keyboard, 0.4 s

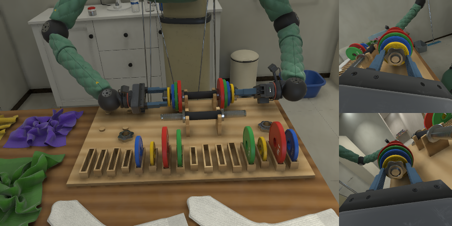R -58 537 959, 100 -1 -2, -2 39 -92, 55. L 212 537 956, -100 1 2, 2 54 84, 55. Camera 613, -4 54 84, 100 7 0

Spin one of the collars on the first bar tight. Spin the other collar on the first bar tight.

R> i48 l1 x12 L> a1 k48 j1 x12
